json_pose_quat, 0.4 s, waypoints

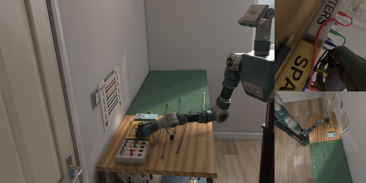R 637 -321 63, 54 -79 -31, 82 57 -1, 0, tips 17 35 106, 19 58 108, 6 43 70, -10 40 62, -21 40 56. Base. Camera 1047 1066 851, -28 -90 -34, -94 32 -8
{"arm": {"position": [0.637, -0.321, 0.063], "rotation": [0.518, 0.373, 0.718, -0.278], "gripper": 0.000, "thumb": [0.017, 0.035, 0.106], "index": [0.019, 0.058, 0.108], "middle": [0.006, 0.043, 0.070], "ring": [-0.010, 0.040, 0.062], "little": [-0.021, 0.040, 0.056]}, "base": [0.000, 0.000, 0.000]}

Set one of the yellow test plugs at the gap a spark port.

{"arm": {"position": [0.637, -0.323, 0.077], "rotation": [0.503, 0.387, 0.729, -0.258], "gripper": 0.006, "thumb": [0.018, 0.032, 0.106], "index": [0.017, 0.063, 0.108], "middle": [0.006, 0.043, 0.073], "ring": [-0.010, 0.040, 0.066], "little": [-0.021, 0.040, 0.059]}}
